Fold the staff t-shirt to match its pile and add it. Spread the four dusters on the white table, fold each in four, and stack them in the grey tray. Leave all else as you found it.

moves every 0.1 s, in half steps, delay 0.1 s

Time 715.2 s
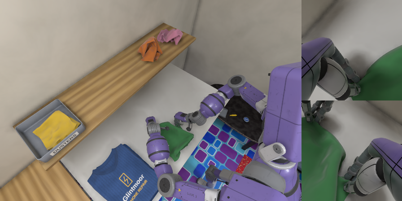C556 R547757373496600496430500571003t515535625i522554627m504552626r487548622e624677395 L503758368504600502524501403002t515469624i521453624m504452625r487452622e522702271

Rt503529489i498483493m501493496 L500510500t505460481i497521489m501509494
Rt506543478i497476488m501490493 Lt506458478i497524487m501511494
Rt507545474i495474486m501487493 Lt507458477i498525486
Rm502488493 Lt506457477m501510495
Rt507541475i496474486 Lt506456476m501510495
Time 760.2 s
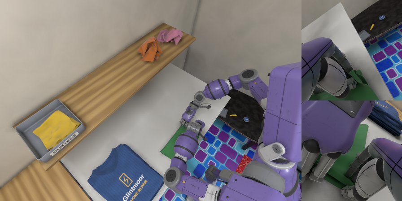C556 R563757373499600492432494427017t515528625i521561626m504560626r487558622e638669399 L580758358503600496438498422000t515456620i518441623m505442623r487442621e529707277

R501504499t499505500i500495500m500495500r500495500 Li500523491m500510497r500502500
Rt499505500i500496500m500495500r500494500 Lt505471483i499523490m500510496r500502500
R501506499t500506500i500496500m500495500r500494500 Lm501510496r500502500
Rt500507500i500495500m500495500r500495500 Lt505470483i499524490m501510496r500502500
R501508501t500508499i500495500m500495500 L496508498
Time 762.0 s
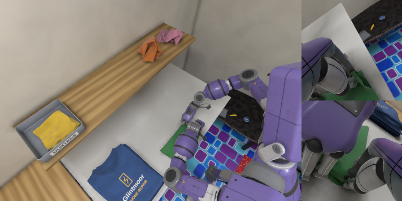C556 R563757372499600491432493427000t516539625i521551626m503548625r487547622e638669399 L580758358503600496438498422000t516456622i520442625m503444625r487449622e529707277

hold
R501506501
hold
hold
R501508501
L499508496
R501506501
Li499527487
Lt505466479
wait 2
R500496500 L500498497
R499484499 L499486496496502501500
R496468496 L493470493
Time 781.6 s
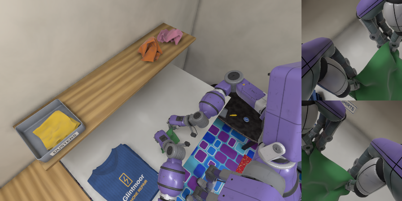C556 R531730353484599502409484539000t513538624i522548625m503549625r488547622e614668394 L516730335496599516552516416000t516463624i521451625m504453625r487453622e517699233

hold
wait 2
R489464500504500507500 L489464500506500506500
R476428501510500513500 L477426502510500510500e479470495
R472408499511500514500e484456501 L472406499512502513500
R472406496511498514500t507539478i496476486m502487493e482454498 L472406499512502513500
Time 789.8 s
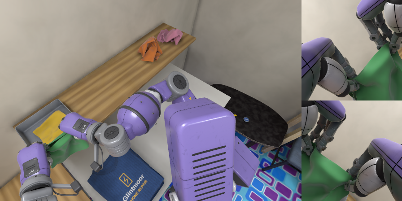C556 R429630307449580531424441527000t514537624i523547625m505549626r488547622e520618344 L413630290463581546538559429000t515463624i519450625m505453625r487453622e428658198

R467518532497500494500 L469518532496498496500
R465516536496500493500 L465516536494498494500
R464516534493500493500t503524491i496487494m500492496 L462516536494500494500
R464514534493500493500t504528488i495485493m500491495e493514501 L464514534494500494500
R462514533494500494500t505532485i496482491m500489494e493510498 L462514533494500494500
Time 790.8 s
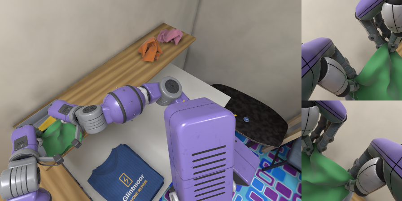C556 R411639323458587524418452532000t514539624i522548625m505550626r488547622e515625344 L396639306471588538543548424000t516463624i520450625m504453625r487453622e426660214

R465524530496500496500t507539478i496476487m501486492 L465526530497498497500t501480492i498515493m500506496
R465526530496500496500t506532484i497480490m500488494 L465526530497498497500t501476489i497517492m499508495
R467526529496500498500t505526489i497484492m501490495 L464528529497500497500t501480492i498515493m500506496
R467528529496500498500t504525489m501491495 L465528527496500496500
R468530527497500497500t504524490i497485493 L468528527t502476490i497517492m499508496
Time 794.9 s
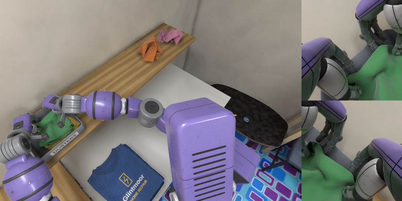C556 R387662344467593515414463535027t515526624i521568625m504567625r488566621e498640329 L372662326481593530548536420027t515474624i521431626m504433625r488432622e428661237

R500490500 L501490501
R500488500 L500488500
R500484500 L500486500
R500482500 L500480500
R500478500 L500478500
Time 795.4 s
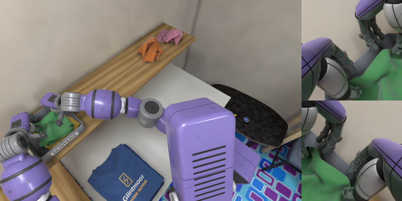C556 R387658344467593515414463535026t515526624i521568625m504568625r487568621e498639328 L372659326481593530548536420026t515474625i521433626m504432625r488432622e428659238

R500476500 L500474500
R500474500 L500474500
R500478500 L500476500
R500486500 L500486500
hold
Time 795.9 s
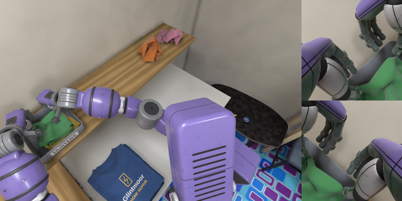C556 R387653344467593515414464536026t515526624i521568625m504568625r487568621e497636325 L372653326481593530548536420026t515474625i521433626m504432625r488432622e428655239

hold
hold
R513484496497500500500e512482519 L509488492500498497500
R527468494494498500500 L516474482500498494500
R550454491492494500500 L528456471500496492500e495482477
R564450489492492500500 L536452466499496490500e494478473
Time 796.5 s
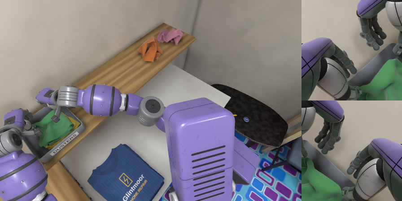C556 R389649343467593514414464536026t515526624i521568625m504568625r487568621e499633328 L374650324482594530549535420026t515474625i521433626m504432625r488432622e428654238

R574456488492492500500 L542458463497496489500
R575468486494494500500 L542472463495496491500
R578480489499494499500e564488561 L543480464492494494500
R581486492502494496500e564484553 L545482469490492496500
R588488494503494497500 L546484467489492497500
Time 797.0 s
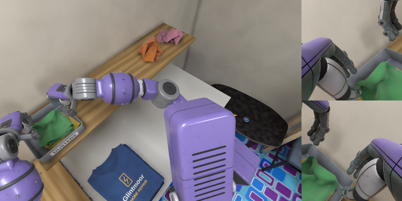C556 R407640339465594507412465532026t515526624i521568625m504568625r487568621e515628346 L384641315487596527555529422026t515474625i521433626m504432625r488432622e426650232

R591488494503496497500 L547486469489494497500
R593496497503496497500 L549494470487494495500
R589494498503496497500 L547494474489494497500
R578496501503496497500 L542496477490494498500
R558498503503496497500e546496520 L530498482493496498500
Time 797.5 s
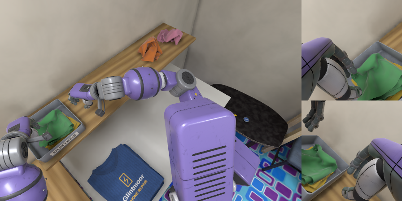C556 R430638338466594509411465528026t515526624i521568625m504568625r487568621e533627358 L396638307488598517561521423026t515474625i521433626m504432625r488432622e426648228

R530500502 L514498492
R511500500 L504500496
L500500500499500499500
hold
hold
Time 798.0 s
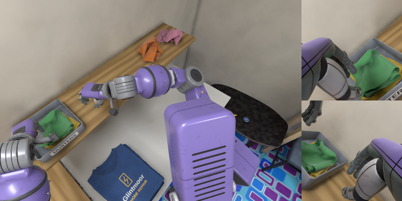C556 R438637338467594510410466526026t515526624i521568625m504568625r487568621e539627361 L400638304489598513563518424026t515474625i521433626m504432625r488432622e426648227

hold
hold
R478502494499502499500t500504500i500497500m500495500r500496500 L490502498503502503500t500494500i500506500m500505500r500506500
R452506485499504499500 L480506497506504503500
R424514475500506500500t500504500i500497500m500495500r500495500 L468512498507508504500t500494500i500506500m500505500r500506500
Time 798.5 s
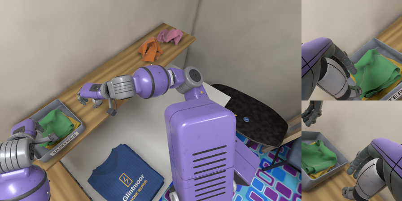C556 R436637338468594509410466527023t515528624i521566625m504565625r487566621e538627360 L399638304488598514562519424021t515471625i521435626m504435625r488435622e426648227

R410520472501508499500t500503500i500497500m500496500r500495500 L459520500508510506500t500499500i500501500m500502500
R406526476500510500500t500503500i500497500m500497500 L457526507510510507500t500492498i500505499m500502500
R411528485500510500500t500503500i500497500e428502447 L459528512511510506500t500499500i500501500m500502500
R420534494500510500500i500499500e439506450 L463532519510512507500t500494499i500504499
R425536502500508500500t501511496i500494498m500496498 L463536525510510507500t500502501i500499500
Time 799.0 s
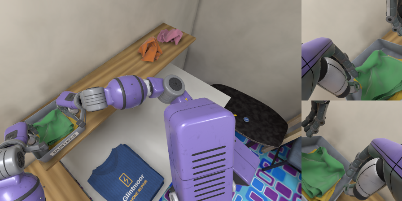C556 R413644332470595511411468533013t515533624i521562625m504560625r487560621e519627349 L389644306485596523554528420009t515464624i521441625m504439625r488439622e425653223

R432544510501506501500t500501500i500501500m500499500 L464544534508506506500m500501500
R437550518t501508498i500496499m500497499 L465550544507504504500
R443554524501502504500t501513496i500493498m500496499 L469556549
R450554526501500504500t500496502i500501501m500502501 L471552547503500503500
R460544524504500504500t499491503i500503502 L472542540
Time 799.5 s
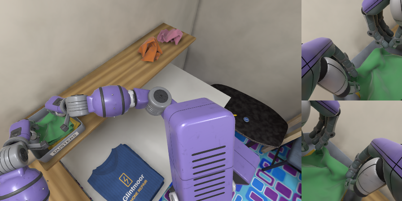C556 R397656336470595513413468537000t516545621i521556623m504556624r487560621e506633338 L380656317483594529548534419010t515466625i521440625m504440625r488439622e426660227

R470530523m500504501 L475532529e504502518
R478520521 L478520518503500503500
R485514517501500504500 L483512511
R491508511 L490508507
hold
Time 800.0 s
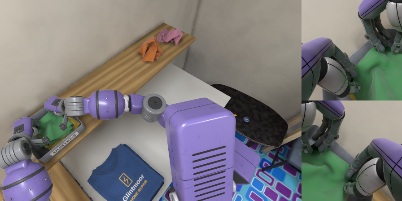C556 R391662341468594515414465536011t515534625i521560626m504560625r487560621e501639334 L375662323481593530548536420010t515466625i521440625m504440625r488439622e427662232

hold
hold
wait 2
R499500501 L499502501
R496502504 L494504503
R494504506 L491504505499498501500
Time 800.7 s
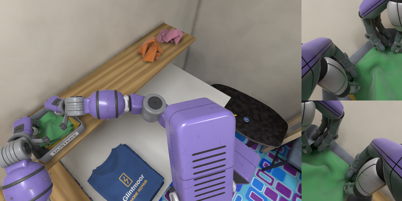C556 R390662342467593515414464536011t515534625i521560626m504560625r487560621e501639334 L374662323481593530548536420010t515466625i521440625m504440625r488439622e427662232

R493506507 L490504507
R493506510 L491506505
R494506508 L491508505
R493506507 L490508504
R491506505 L493506504
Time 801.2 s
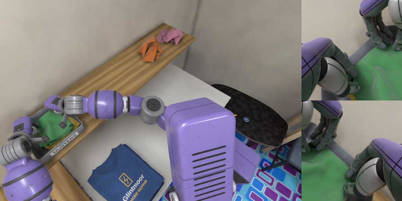C556 R389664344468593515414464536011t515534625i521560626m504560625r487560621e500640332 L372664324480593530548536420010t515466625i521440625m504440625r488439622e427662234

R493508507 L493506504
R496508507 L493508504
R496508507 L493508504
R496506504 L496506504
hold
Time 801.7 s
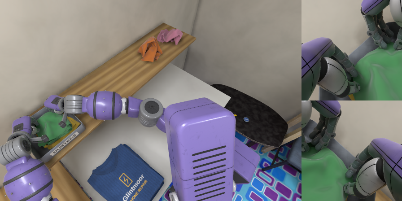C556 R387666345467593515414464536011t515534625i521560626m504560625r487560621e498641330 L370666325480593530548536420010t515466625i521440625m504440625r488439622e428662236

hold
Lt500501499
hold
Lt499501500
hold
Lt500499500i500501500r500504500
L499502499t501494498i500504499m500502499r500507500
L497502497t501491497i500505498m500503499
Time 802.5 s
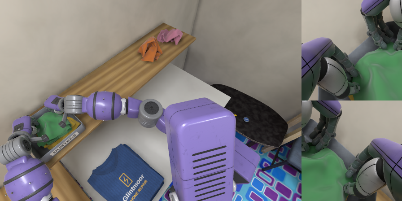C556 R387666345467593515414464536011t515534625i521560626m504560625r487560621e498641329 L370666326480593530548536420010t515466624i521440625m504440625r488440622e428662236

L496502496t500494498i500504499
L494500494t500498500i500501500
L494500494
L493500493t500502501
L494500494t500503501m500500501r500501500
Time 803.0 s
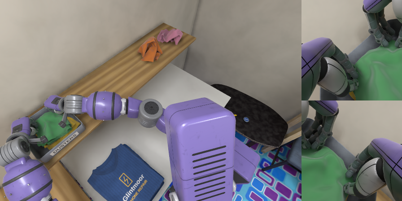C556 R387666345467593515414464536011t515534625i521560626m504560625r487560621e498641329 L369666324480593530548536420000t516459622i521445624m504443624r488446622e428662236

L496500496i500499501
Lt499503501
Lr500501500
hold
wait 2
R500494500t500496500i500504500m500504500r500504500 L500496500t500502501i500499500
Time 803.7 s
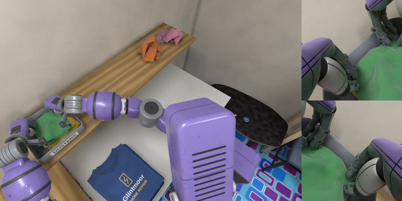C556 R387666345467593515414464536011t515534625i521560626m504560625r487560621e498641329 L368666323480593530548536420003t515462623i521444625m504443625r488448622e428662235

R500486500t500491500i500509500m500509500r500509500 L500488500t500506501i500496500m500496500r500494500
R501474499i500508500m500508500 L501474499t500510501i500491500m500491500r500488500
R506462497 L504462499t500511500i500489500m500489500r500484500
R516446493497496500500 L514448492500500497500r500490500
R529434489493494501500e525462529 L526436487500498492500r500494500
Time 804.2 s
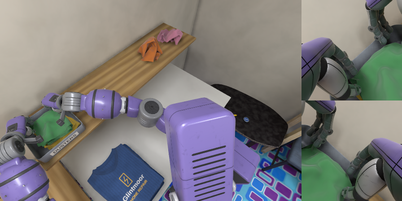C556 R388660345467593515414464536028t515525625i521568626m504568625r487569621e498639328 L369660323480593530549536420023t515472624i521434625m504434625r488434622e427659236

R550424483490492501500 L542426480500496489500
R566428479492492500500 L553430474500496489500
R574440479494494500500 L556442472497496491500
R575460481496494498500 L550462472493496493500
R578474486500494497500 L547474474492494494500
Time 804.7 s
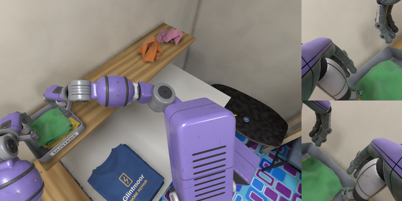C556 R402643340466594507412465533028t515525625i521568626m504569625r487569621e509630341 L381644317487595529554531422028t515475624i521431625m504431625r488431622e427652233

R585478494503496497500 L546478473490494496500
R593480500503496497500e574486554 L550482472489494497500e498484480
R599482503503496497500e581486550 L550484472489494497500
R607488506503494497500 L549486470490492498500
R609492510503496497500 L546492470490494498500
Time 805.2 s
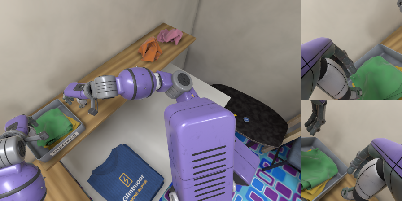C556 R425638339466594509411465528028t515525625i521568626m504569625r487569621e527627354 L393639309488597520559523423028t515475624i521431625m504431625r488431622e426649229

R593494511503496497500 L539494474490496498500
R569498509 L527496479493496498500
R538500505500498497500 L513500490496498498500
L503500497
hold
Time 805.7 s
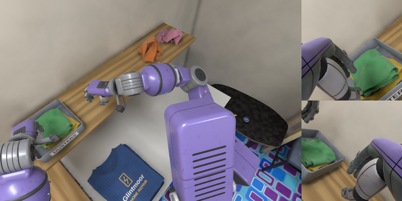C556 R443636341467594510410466525028t515525625i521568626m504569625r487569621e544628362 L400638304488598514562518424028t515475624i521431625m504431625r488431622e426648226

hold
hold
B500498500
B500496500
B499493500
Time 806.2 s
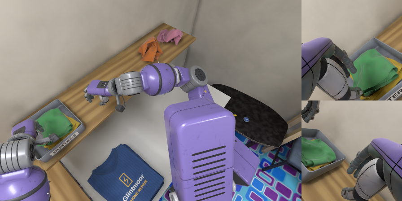C556 R443637341468594509409466525028t515525625i521568626m504569625r487569621e544628363 L400638304488598514562518424028t515475624i521431625m504431625r488431622e426648227

B499489500
B499486500
B499483499
B499481499
B499478499
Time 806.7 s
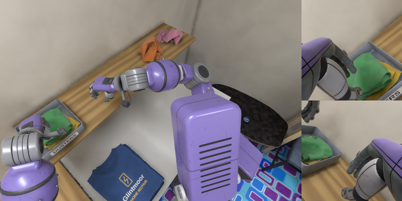C556 R448637346468594509409466526028t515525625i521568626m504569625r487569621e548628367 L405638309488598514562518424028t515475624i521431625m504431625r488431622e430648231

B499475500
B498473500
B498470500
B498469499
B498467499
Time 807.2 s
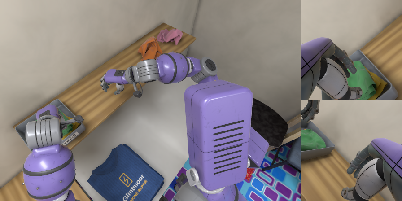C556 R458637356468594509409466526028t515525625i521568626m504569625r487569621e557628376 L415638319488598514562518424028t515475624i521431625m504431625r488431622e439648240

B497465499
B497463499
B498461499
B498460499
B497459499
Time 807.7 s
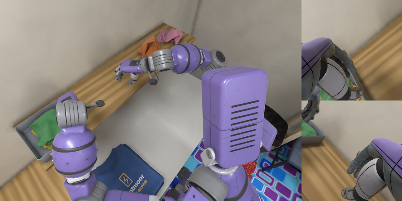C556 R471637370468594510410466526028t515525625i521568626m504569625r487569621e570628389 L428638333488598514562518423028t515475624i521431625m504431625r488431622e452648254

B497459499
B497459499
R503500500 B498459499
B498459499
B498458500
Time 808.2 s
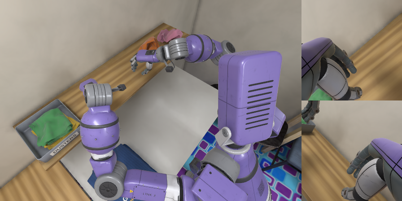C556 R487637385468594510410466526028t515525625i521568626m504569625r487569621e586628404 L443638349488598514561518423028t515475624i521431625m504431625r488431622e467648270

B497458500
B497459499
B497461499
B497462499
B498463499
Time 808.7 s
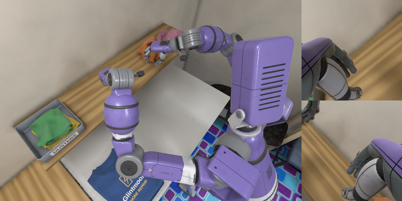C556 R502637401468594510410466526028t515525625i521568626m504569625r487569621e601628420 L458638365488598514561518423028t515475624i521431625m504431625r488431622e481648285

B498466499
B498467499
B498468499
B498471499
B498474500
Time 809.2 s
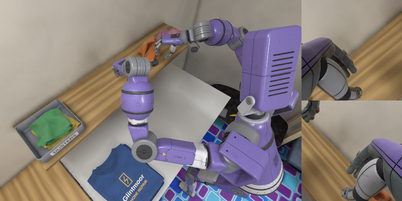C556 R515637413468594510410466527028t515525625i521568626m504569625r487569621e614628432 L471638378488598514561518423028t515475624i521431625m504431625r488431622e494648298

B498476500
B499478500
B499480499
B499484499
B499488500
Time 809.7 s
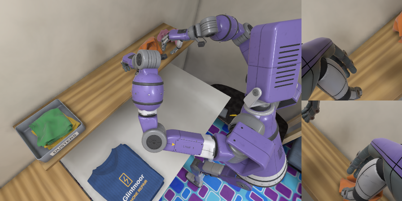C556 R523637422468594510410466527028t515525625i521568626m504569625r487569621e623628441 L479638386488598514561518423028t515475624i521431625m504431625r488431622e503648307

B499490500
B500493500
hold
hold
hold
